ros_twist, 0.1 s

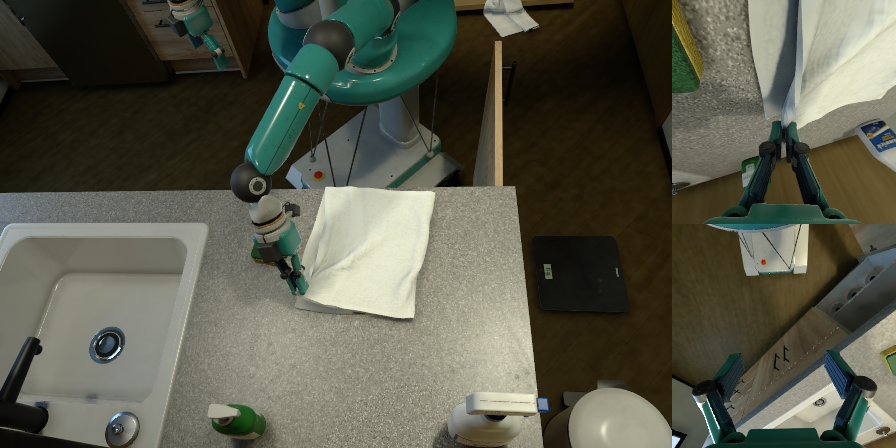R 435 59 1078, 0 0 -100, 0 100 0, 96. L 618 564 927, 18 53 -83, -65 70 30, 4. Camera 701 983 1821, -22 -46 -86, -75 64 -15

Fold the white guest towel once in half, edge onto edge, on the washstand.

right_twist: {linear: {x: 0.000, y: 0.000, z: 0.000}, angular: {x: 0.00, y: 0.00, z: 0.00}}
right_gripper: {position: 0.096}
left_twist: {linear: {x: 0.015, y: 0.005, z: -0.062}, angular: {x: -0.02, y: -0.07, z: -0.08}}
left_gripper: {position: 0.000}
